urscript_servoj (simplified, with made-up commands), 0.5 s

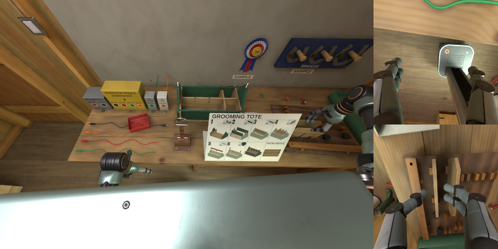R joints 15 62 57 59 -86 -21, 413 -697 148, 4 -1 -100, 99 -13 4, 31, tips 0 -25 146, 12 24 146, -12 24 147. L joints -31 7 127 6 -96 94, 251 255 29, 0 0 -100, 0 -100 0, 126, tips 0 75 145, 12 -74 147, -12 -74 147. Torso joints 837. Base. Camera 118 -6 742, 50 -3 -87, -6 -100 0
right: servoj([0.2704, 1.0774, 0.9910, 1.0235, -1.5074, -0.3726])
right: rq_move(191)
right: set_thumb([0.000, -0.025, 0.146])
right: set_index([0.012, 0.024, 0.146])
right: set_middle([-0.012, 0.024, 0.147])
left: servoj([-0.5348, 0.1141, 2.2219, 0.0966, -1.6828, 1.6395])
left: rq_move(0)
left: set_thumb([0.000, 0.075, 0.145])
left: set_index([0.012, -0.074, 0.147])
left: set_middle([-0.012, -0.074, 0.147])
set_torso([0.837])
set_base([0.000, 0.000, 0.0000])

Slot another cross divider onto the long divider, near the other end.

right: servoj([0.2962, 1.0020, 0.9139, 0.9527, -1.4512, -0.4120])
right: rq_move(226)
right: set_thumb([0.000, -0.015, 0.146])
right: set_index([0.012, 0.015, 0.146])
right: set_middle([-0.012, 0.015, 0.147])
set_base([0.000, 0.000, -0.0002])
